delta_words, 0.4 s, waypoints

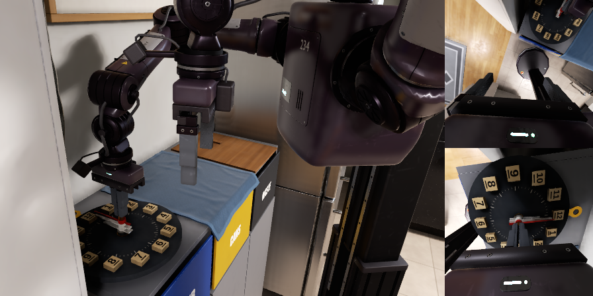R -212 454 645, 0 100 0, -89 0 45, 2. L -24 212 445, 0 100 0, 15 0 99, 110. Base. Camera 553, 2 40 91, 100 -5 0

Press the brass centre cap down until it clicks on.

R left 1 up 3 tipaway 0 open 24 L left 1 tipaway 0 B500500500
